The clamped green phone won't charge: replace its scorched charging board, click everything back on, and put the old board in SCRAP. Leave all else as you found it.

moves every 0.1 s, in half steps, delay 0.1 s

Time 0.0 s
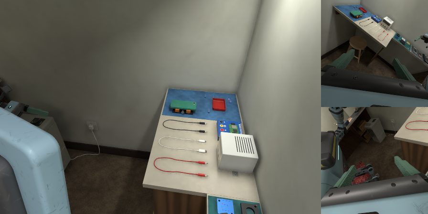C538 R510646301430551550569531565110e545656206 L391630395587547513525480405110e302663359

hold
R500496500 L500496500
R500486500e500492502 L500486498e492480495
R498472498e500482502 L498472498e489462491
R498460498e500470502 L498458500e491452491
R500454500e502460502 L500452500e496450496
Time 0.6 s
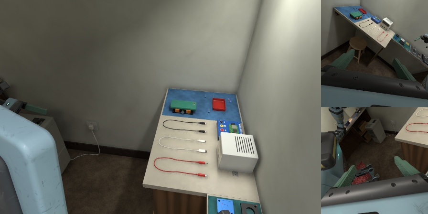C538 R509641301430551550569530565110e545654207 L391625394587547513525480405110e301658358

R502450500e502454502 L500450500e498450498
R500452500502500500500e502456500 L500454500500500500500e500456498
R500460500e500462500 L500460500e500460498
R500464500e500462500 L500462500e500464498
R500464500e500462500 L500464500e500464496
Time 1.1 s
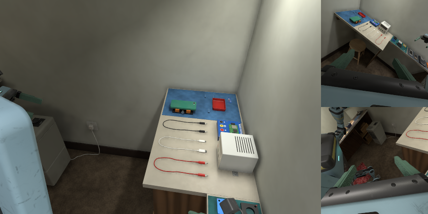C538 R510628301430551551569530565110e545642207 L391612394587547513524480405110e301645357

R500462502e500460500 L500462500e498460496
R500462500e500460500 L500460502e498460496
R500458500e500456500 L500456502e500458498
R500458500e500456500 L500458500e500460496
R500458500e500454500 L500460500e498458496
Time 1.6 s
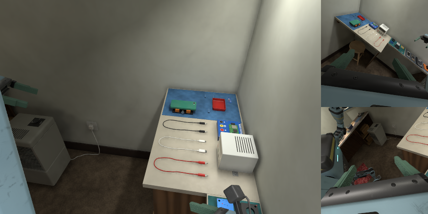C538 R509617301430551551569530565110e545631207 L391601394587547513524480405110e301634357

R500460500e500456500 L500462500e498460496
R500464500e500460500 L500464500e498462496
R500472502498500500500e500466500 L500472502e497464492
R500484502e498478502 L500484502e491470487
R500496502e498494500 L500498502
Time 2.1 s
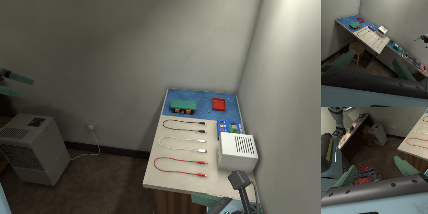C538 R509607301431551550570530565110e545619207 L391591395587547513524480405110e301623356

Re500502500
hold
L500496500
hold
hold
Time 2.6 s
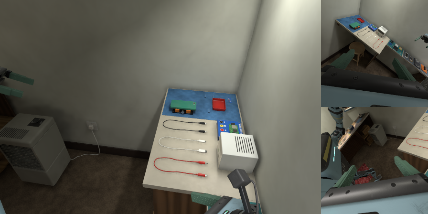C538 R509608301430551550570530565110e545619207 L391592395587547513524480405110e300622355

B501502497
B503505491
B505509486
R500500502 B507512481
B509514476
B511517471
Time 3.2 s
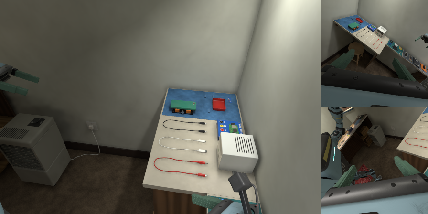C538 R509608300432551553572530562110e541619205 L395592398588547509521480404110e302622362

B512520466
B514523462
B515525458
B517527454
B519529451
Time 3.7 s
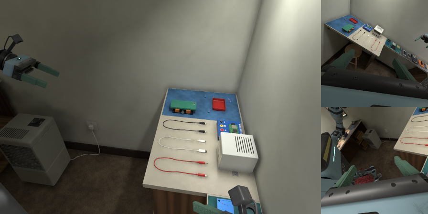C538 R508608297440551562580530552110e527619199 L408592410588547498508480402110e311622386

B520531448
B521532444
B522533442
B522535441
B523536438
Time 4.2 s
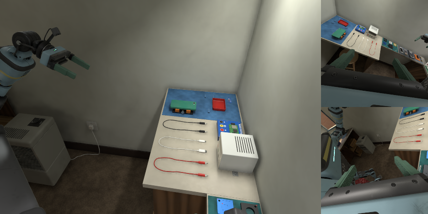C538 R506608293454551573589530535110e504619193 L431592424586547479487480403110e331622421

B524537436
B525537436
B525537436
B524538436
B524537436
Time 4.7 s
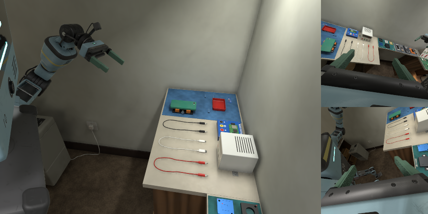C538 R502608289473551582594530512110e476619192 L461592434578547459464480409110e364622455

B524537437
B523536439
B522535441
B522533443
B521532445
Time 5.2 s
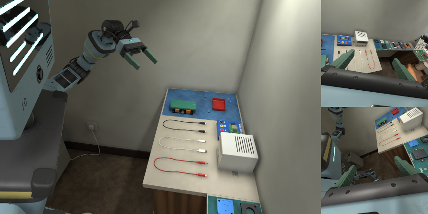C538 R498608286493551586595530489110e449619198 L492592437566547442444480420110e402622480

B520530448
B518528452
B516526455
B515524459
B513522464
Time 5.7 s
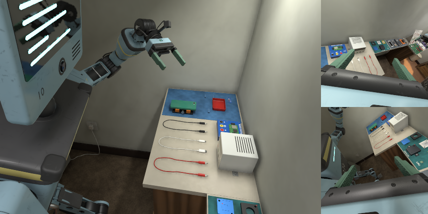C538 R494608284510551585591530471110e429619207 L517592433554547430429480432110e438622493

B512519468
B510517472
B508513477
B506510482
B504507488
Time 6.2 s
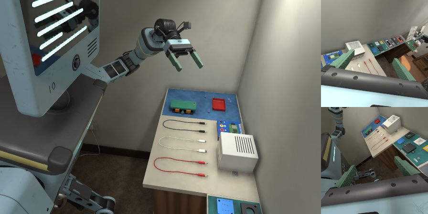C538 R491608283520551583587530461110e417619215 L532592429545547424422480441110e460622497

B503505493
hold
B500501499
B500501498
B501502496
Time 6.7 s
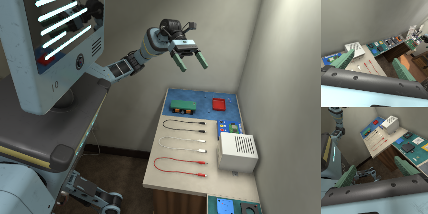C538 R491608283522551583586530458110e415619216 L535592427543547423420480443110e465622498

B502503495
B502504494
B503504493
B503505492
B503506491
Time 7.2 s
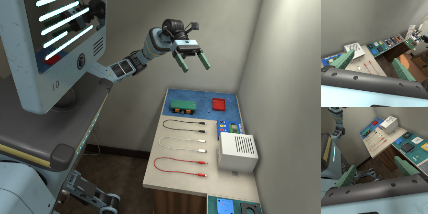C538 R490608283524551582585530457110e413619218 L537592426542547422419480445110e469622498

B504507489
B504507488
B504507488
B505508487
B505508486
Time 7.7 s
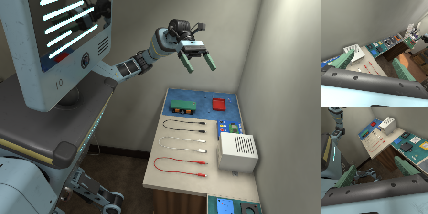C538 R489608283527551581583530453110e410619221 L542592424538547420417480448110e477622499

B505508486
B505509485
B505509485
B506509485
B506509485
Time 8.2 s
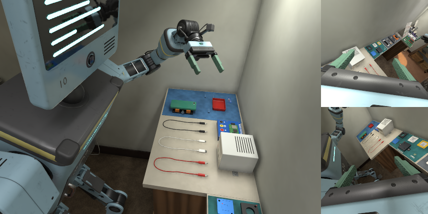C538 R488608283532551580580530449110e405619225 L549592421534547418414480453110e488622499

B505509484
B505509485
B505509485
B505509486
B505508486
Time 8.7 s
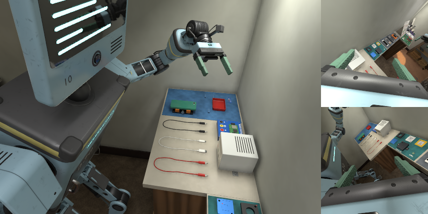C538 R486608283536551578577530444110e400619230 L555592417529547417411480458110e499622499

B505508487
B505508488
B504507488
B503506489
B503506490
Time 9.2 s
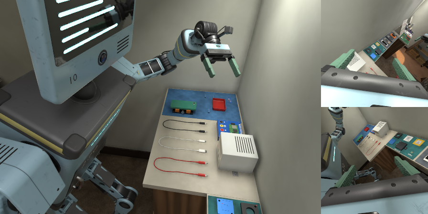C538 R485608283540551576574530440110e397619235 L561592414525547415409480462110e509622498

B503505491
B503505492
B503504494
B502503495
B501502496
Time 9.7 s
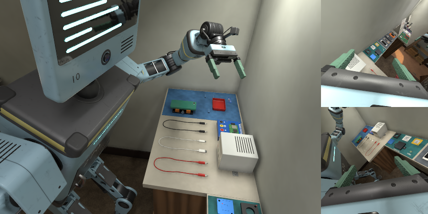C538 R484608283542551575572530438110e394619238 L565592411522547414408480465110e515622497

B501502497
hold
hold
hold
hold
